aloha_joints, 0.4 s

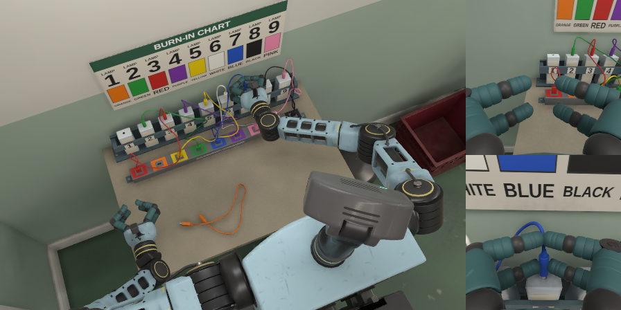R joints 52 21 -80 73 152 52 7, 695 -90 966, 98 0 -21, 0 -100 3, 0, tips 19 -6 108, 19 6 107, -19 11 108, -19 -11 108. L joints 1 91 -66 125 109 65 52, 419 364 976, 100 0 -9, 0 -100 0, 22, tips 19 19 109, 19 -19 109, -19 -19 109, -19 19 109. Torso joints 772. Base. Camera -37 220 2125, 39 -14 -91, -37 -93 -1
[0.021, 1.583, -1.144, 2.181, 1.902, 1.138, 0.900, 0.20, 0.019, 0.019, 0.109, 0.019, -0.019, 0.109, -0.019, -0.019, 0.109, -0.019, 0.019, 0.109, 0.913, 0.367, -1.399, 1.275, 2.648, 0.904, 0.123, 0.00, 0.019, -0.006, 0.108, 0.019, 0.006, 0.107, -0.019, 0.011, 0.108, -0.019, -0.011, 0.108, 0.772, 0.000, 0.000, 0.000]

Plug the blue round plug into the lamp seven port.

[0.022, 1.583, -1.143, 2.180, 1.902, 1.137, 0.900, 0.20, 0.019, 0.019, 0.109, 0.019, -0.020, 0.109, -0.019, -0.020, 0.109, -0.019, 0.019, 0.109, 0.914, 0.357, -1.399, 1.251, 2.633, 0.895, 0.133, 0.00, 0.019, -0.002, 0.105, 0.019, 0.001, 0.103, -0.019, 0.005, 0.103, -0.019, -0.005, 0.103, 0.772, 0.000, 0.000, 0.000]
